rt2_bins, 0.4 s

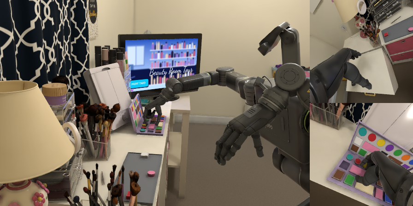R 480 -494 34, 6 20 -98, 95 -32 0, 21, tips 15 22 124, 15 72 125, 7 43 74, -10 41 64, -21 38 59. L 444 306 228, 0 0 -100, -100 0 0, 96, tips 15 12 123, 21 -106 124, 4 -106 125, -13 -107 122, -28 -104 102. Camera 837 956 568, -24 -93 -28, -97 24 3

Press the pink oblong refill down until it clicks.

0 112 134 130 134 148 125 200 128 128 128 128 128 128 128 128 128 128 127 129 128 129 129 128 128 128 128 128 128 0 128 128 128 128 128 128 128 128 128 128 128 128 128 128 128
